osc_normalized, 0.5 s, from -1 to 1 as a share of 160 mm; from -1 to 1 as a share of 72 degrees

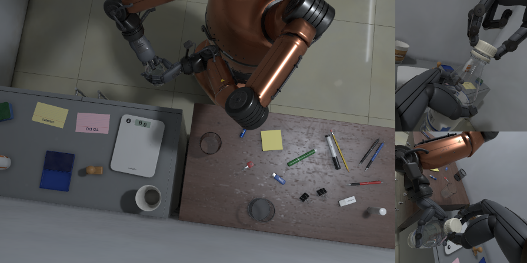R 450 -38 1092, 1 1 -100, 16 99 1, 23, tips 12 19 104, 20 56 105, 5 54 105, -8 36 47. L 458 -56 996, 46 -86 -20, -88 -47 -1, 47, tips 11 -10 104, 17 -75 107, 3 -65 106, -11 -69 103. Camera 577 363 2216, -9 -11 -99, -79 61 0

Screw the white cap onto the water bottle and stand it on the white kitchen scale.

[-0.007, -0.005, -0.005, 0.001, 0.005, -0.678, 0.80, 0.000, 0.000, 0.000, 0.000, 0.000, 0.000, 0.000, 0.000, 0.000, 0.000, 0.000, 0.000, 0.000, 0.000, 0.000, 0.000, 0.000, 0.000, 0.19, 0.007, -0.003, -0.005, 0.000, 0.000, 0.000, 0.000, 0.000, 0.000, 0.000, 0.000, 0.000]
